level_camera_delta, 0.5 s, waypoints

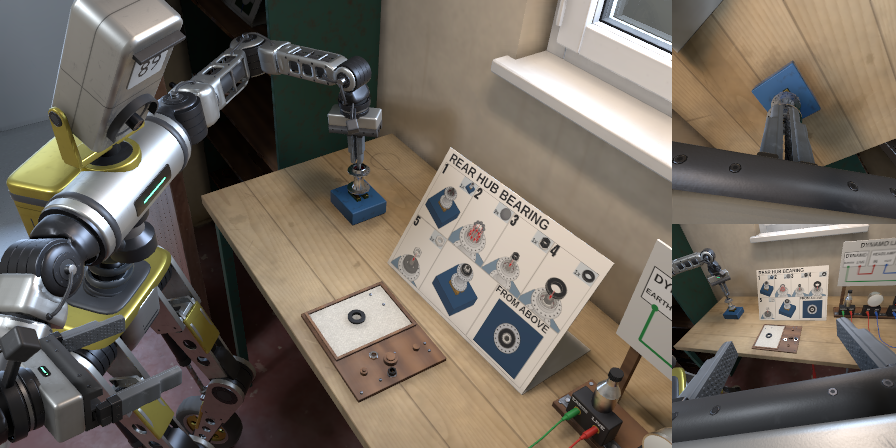R -222 578 452, 69 26 67, 71 -10 -70, 110. L 47 837 1209, 6 100 -2, -95 7 29, 5. Base. Camera 1019, 0 65 76, 100 0 0

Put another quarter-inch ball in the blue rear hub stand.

R500500500 L497534524503514507495 B500500500
